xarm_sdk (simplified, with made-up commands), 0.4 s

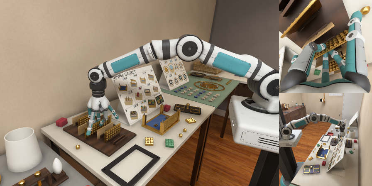R 754 189 61, 0 0 -100, 98 -21 0, 5, tips 0 -10 146, 96 -31 143, 6 9 146, -6 9 147, -97 -31 142. Base. Camera 290 831 518, 35 -87 -35, -92 -38 5
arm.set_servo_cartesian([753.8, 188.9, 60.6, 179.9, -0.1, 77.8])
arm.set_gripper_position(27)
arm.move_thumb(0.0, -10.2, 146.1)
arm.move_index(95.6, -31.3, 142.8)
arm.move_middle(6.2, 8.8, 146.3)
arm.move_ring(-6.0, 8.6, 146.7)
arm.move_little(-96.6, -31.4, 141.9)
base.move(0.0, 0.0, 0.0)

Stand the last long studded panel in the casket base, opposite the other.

arm.set_servo_cartesian([753.5, 189.9, 64.8, 179.9, -0.2, 77.7])
arm.set_gripper_position(0)
arm.move_thumb(0.0, 8.3, 133.7)
arm.move_index(99.9, -32.8, 139.3)
arm.move_middle(-3.5, -5.5, 135.3)
arm.move_ring(4.3, -6.6, 135.8)
arm.move_little(-95.7, -31.4, 142.1)
base.move(-0.1, 0.0, 0.0)
